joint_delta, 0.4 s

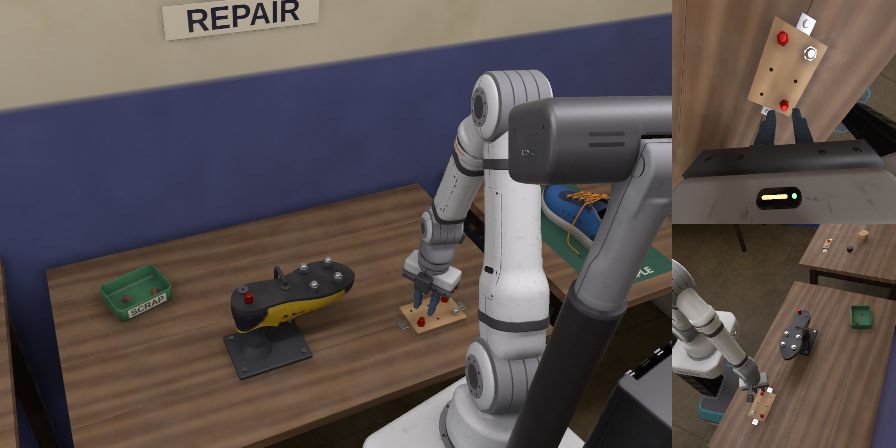R joints 25 25 138 0 17 -134, 376 -150 70, 0 0 -100, -94 -33 0, 23. Torso joints 497. Base. Camera -260 609 1057, 61 -48 -63, -58 -81 6

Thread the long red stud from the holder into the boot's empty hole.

R500504501499494501500 B500500500
